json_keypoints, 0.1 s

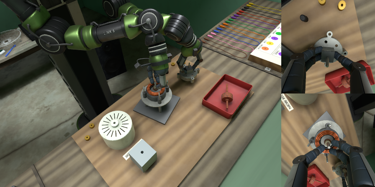R 498 85 158, -13 -1 -99, -93 36 12, 12, tips 0 -16 145, 12 16 147, -12 9 145. L 502 299 88, 0 0 -100, 52 85 0, 24, tips 0 20 144, 12 -21 146, -12 -21 146. Base. Camera 841 -254 658, -53 39 -75, 69 72 -11
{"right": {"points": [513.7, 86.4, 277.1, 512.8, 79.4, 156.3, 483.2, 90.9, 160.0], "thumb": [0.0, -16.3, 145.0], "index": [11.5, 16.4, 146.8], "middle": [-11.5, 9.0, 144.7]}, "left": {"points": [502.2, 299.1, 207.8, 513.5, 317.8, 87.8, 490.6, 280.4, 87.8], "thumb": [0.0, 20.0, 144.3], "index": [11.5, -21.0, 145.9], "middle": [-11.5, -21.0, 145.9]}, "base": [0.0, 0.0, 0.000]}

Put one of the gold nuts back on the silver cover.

{"right": {"points": [507.3, 68.6, 309.4, 515.0, 58.7, 187.6, 469.9, 76.7, 193.1], "thumb": [0.0, -23.7, 144.7], "index": [11.5, 22.6, 146.4], "middle": [-11.5, 20.8, 145.8]}, "left": {"points": [500.7, 268.1, 246.8, 508.5, 279.4, 126.7, 493.3, 254.6, 126.9], "thumb": [0.0, -2.3, 135.2], "index": [11.5, -0.2, 138.1], "middle": [-11.5, -0.1, 137.9]}, "base": [0.1, 0.0, 0.000]}
